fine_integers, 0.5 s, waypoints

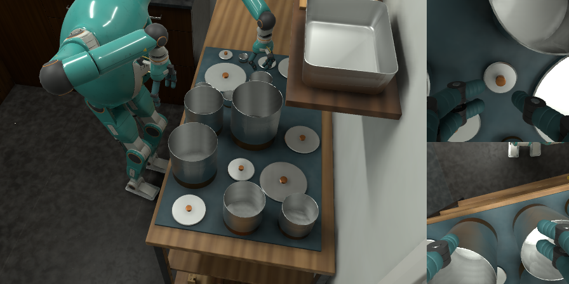R 353 -258 1115, 0 0 -100, 0 100 0, 82, tips 0 -50 146, 12 49 147, -12 49 147. L 573 218 914, -1 0 -100, -81 -59 0, 27, tips 0 23 145, 12 -21 146, -12 -21 146. Base. Camera 844 -1069 2051, -22 57 -79, 93 36 0
35288,-25781,111539,12,31392,-63,8227,0,-5031,14553,1151,4906,14685,-1151,4907,14685,57251,21778,91384,28019,-14202,-142,2740,0,2319,14517,1152,-2131,14612,-1151,-2131,14612,0,0,0

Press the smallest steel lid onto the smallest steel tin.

35271,-25776,111559,11,31389,-59,8276,0,-5092,14565,1152,4944,14683,-1152,4945,14683,57277,21442,90571,28039,-14188,-109,2028,0,1969,14517,1151,-1782,14612,-1152,-1782,14612,-1,-16,0
